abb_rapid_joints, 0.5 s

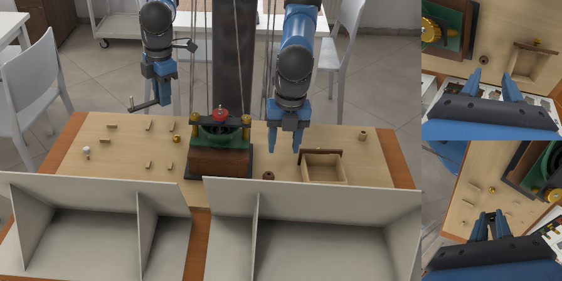R joints -8 5 105 0 -109 58, 455 -163 165, 1 0 -100, 77 64 0, 22. L joints -7 26 69 0 -95 11, 589 152 133, 0 -1 -100, -7 100 -1, 47. Torso joints 830. Base. Camera 1393 53 787, -78 -7 -63, -9 100 0
T_ROB_R: MoveAbsJ [-8.2,4.7,105.1,-0.3,-109.5,58.3], vmax, fine, tool0;
T_ROB_R: g_MoveTo 21.6;
T_ROB_L: MoveAbsJ [-7.0,26.2,68.9,0.3,-95.1,10.9], vmax, fine, tool0;
T_ROB_L: g_MoveTo 46.7;
Set_torso [830.4];
Set_base [0.0,0.0,0.0];

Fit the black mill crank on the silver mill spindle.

T_ROB_R: MoveAbsJ [-21.9,19.1,95.1,-0.2,-114.0,102.9], vmax, fine, tool0;
T_ROB_R: g_MoveTo 0.0;
T_ROB_L: MoveAbsJ [-4.4,26.6,61.2,0.0,-87.5,4.5], vmax, fine, tool0;
